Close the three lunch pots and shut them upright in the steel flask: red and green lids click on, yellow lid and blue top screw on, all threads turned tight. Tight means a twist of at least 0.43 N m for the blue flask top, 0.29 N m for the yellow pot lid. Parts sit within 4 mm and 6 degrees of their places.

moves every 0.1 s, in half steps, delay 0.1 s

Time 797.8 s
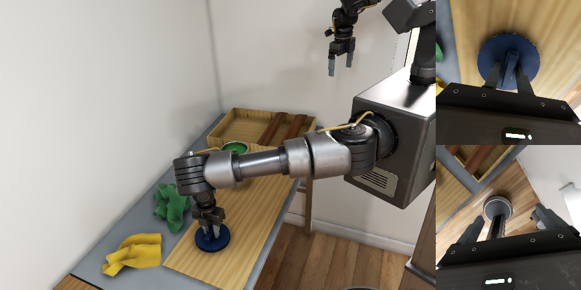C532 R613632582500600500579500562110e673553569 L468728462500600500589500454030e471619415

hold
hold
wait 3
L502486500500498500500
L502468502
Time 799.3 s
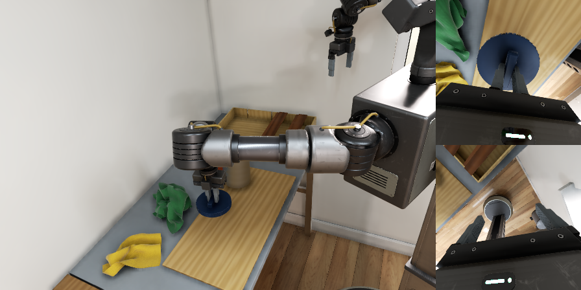C532 R613632582500600500579500562110e673553569 L472700481500600500596500471017e471606424

L525428589500482500500e523448577
L527430591502482500500e531442583
L530436593500482500500e537450589
L532444597500482500500e543456590
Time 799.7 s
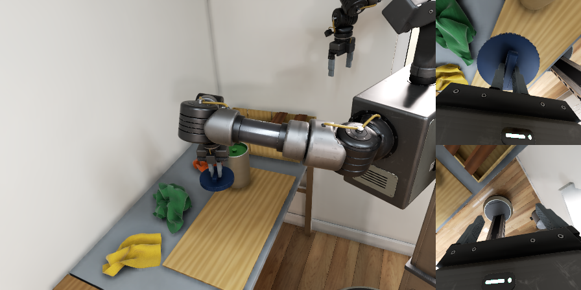C532 R613632582500600500579500562110e673553569 L477686499500600500599500484017e476596440

L532454603500482500500e552462594
L532466605500482500500e558476596
L534476607502482500500
L534482607502484502500
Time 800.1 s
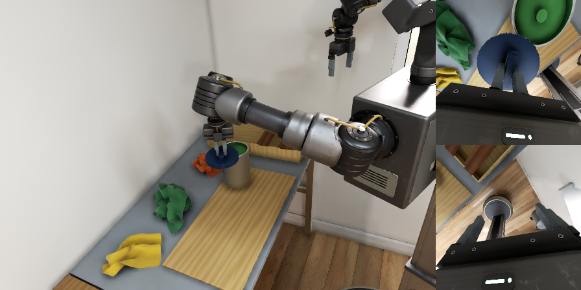C532 R613632582500600500579500562110e673553569 L484677520500600499600500496017e486589460

L534488601500484502500
L529490589500486500500
L523494575500488500500
L516494563502490500500
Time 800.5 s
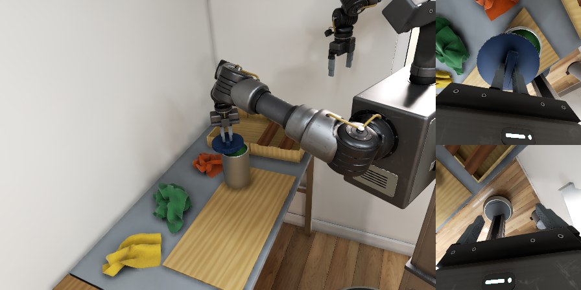C532 R613632582500600500579500562110e673553569 L490675540501600499600500507017e500591479

L514494548502492502500
L509496534500494502500
L505498520
L502498512500498500500
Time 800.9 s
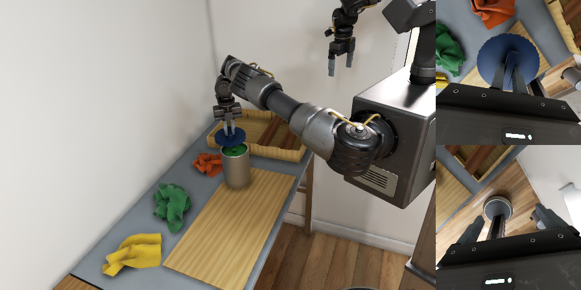C532 R613632582500600500579500562110e673553569 L492674549500600500599500512017e513595490

hold
L500500500
hold
hold
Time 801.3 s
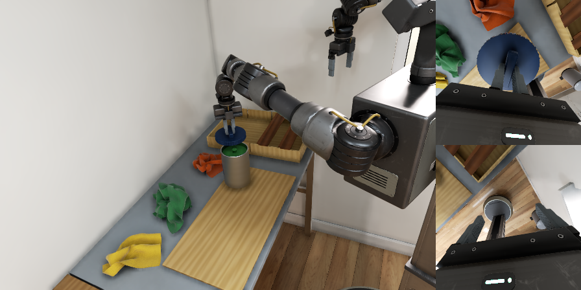C532 R613632582500600500579500562110e673553569 L493674550500600500599500513017e516596492

hold
hold
L504504492
L505510484
L509518474e453486464
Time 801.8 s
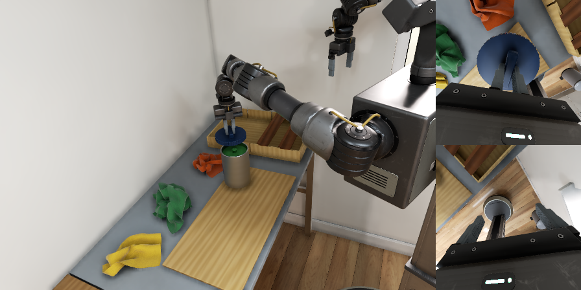C532 R613632582500600500579500562110e673553569 L493674549500600500599500513017e515596492

L511524468e453484462
L511528472
L507530484
L504528494
